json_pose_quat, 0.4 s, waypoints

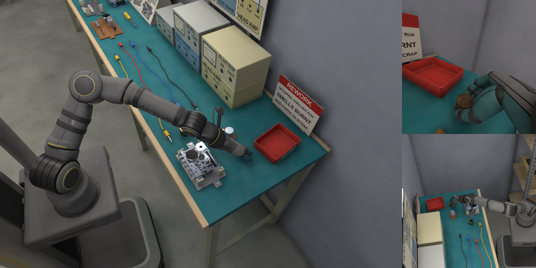R 623 -95 26, 55 16 -82, 36 -93 7, 26, tips 13 18 105, 18 56 105, 4 56 106. Base. Camera 312 -489 757, 22 56 -80, 93 -37 0
{"arm": {"position": [0.623, -0.095, 0.026], "rotation": [0.023, -0.935, -0.186, -0.300], "gripper": 0.026, "thumb": [0.013, 0.018, 0.105], "index": [0.018, 0.056, 0.105], "middle": [0.004, 0.056, 0.106]}, "base": [0.000, 0.000, 0.000]}

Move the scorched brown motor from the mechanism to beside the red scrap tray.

{"arm": {"gripper": 0.024, "thumb": [0.013, 0.017, 0.105], "index": [0.018, 0.055, 0.105], "middle": [0.004, 0.055, 0.106]}}
